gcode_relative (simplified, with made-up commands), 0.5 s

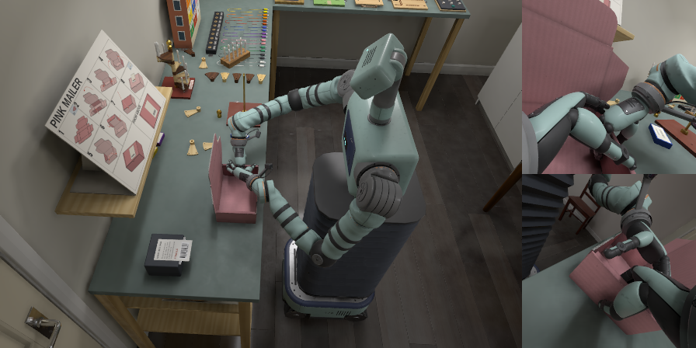R 450 -103 871, 0 7 -100, -1 100 7, 4, tips 13 33 103, 17 49 104, 4 50 104. L 446 -95 934, 1 -91 -41, -100 2 -8, 81, tips 12 8 104, 18 -87 105, 3 -87 105. Base. Camera 367 849 2042, 0 -63 -78, -100 -3 2

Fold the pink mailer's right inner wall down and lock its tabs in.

T1 G91 G1 X0.0 Y0.0 Z0.0 A0.0 B0.0 C0.0 S0.0
T1 M100 (thumb) -0.9 -11.3 6.6
T1 M100 (index) 0.2 7.4 4.8
T1 M100 (middle) -1.4 5.3 2.6
T2 G91 G1 X0.1 Y3.9 Z-10.1
